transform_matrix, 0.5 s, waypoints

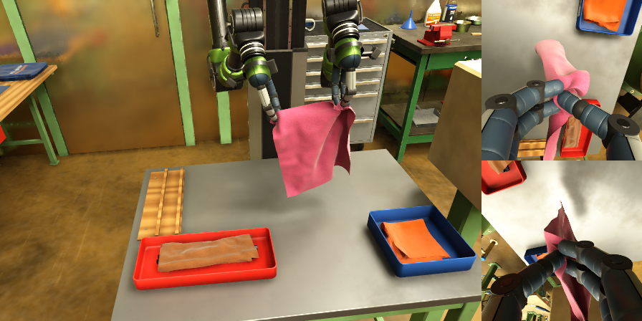R 547 -43 1164, 12 33 -94, -99 11 -9, 0, tips 0 -4 146, 12 5 147, -12 5 148. L 538 132 1191, 14 2 -99, 98 14 14, 0, tips 0 4 142, 12 -6 145, -12 -7 145. Base. Camera 1372 -87 1560, -84 -5 -54, -3 100 -4
right matrix: -0.077 -0.990 0.119 0.547 -0.937 0.112 0.330 -0.043 -0.340 -0.086 -0.937 1.164; gripper: 0.000; thumb: 0.000 -0.004 0.146; index: 0.012 0.005 0.147; middle: -0.012 0.005 0.148
left matrix: -0.140 0.980 0.139 0.538 0.990 0.139 0.019 0.132 -0.001 0.140 -0.990 1.191; gripper: 0.000; thumb: 0.000 0.004 0.142; index: 0.012 -0.006 0.145; middle: -0.012 -0.007 0.145
base: 0.000 0.000 0.000

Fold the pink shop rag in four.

right matrix: -0.055 -0.993 0.101 0.540 -0.964 0.079 0.252 -0.044 -0.258 -0.083 -0.962 1.182; thumb: 0.000 0.021 0.131; index: 0.012 -0.014 0.137; middle: -0.012 -0.016 0.137
left matrix: -0.104 0.985 0.141 0.538 0.995 0.104 0.013 0.132 -0.002 0.141 -0.990 1.182; thumb: 0.000 -0.010 0.134; index: 0.012 0.006 0.139; middle: -0.012 0.007 0.139
